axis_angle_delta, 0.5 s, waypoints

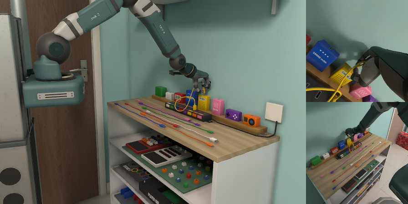R 741 128 112, 34 -1 -94, 91 24 33, 2, tips 18 34 107, 18 57 108, 7 45 63. Base. Camera 90 -1000 376, 31 92 -24, 95 -32 1

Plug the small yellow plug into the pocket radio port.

position: 0.0 0.0 -0.5; rotation: -0.43 0.89 -0.16 0.2; gripper: 0.0; thumb: 0.1 0.6 -0.2; index: 0.1 -0.6 -0.3
base: 0.0 0.0 0.0
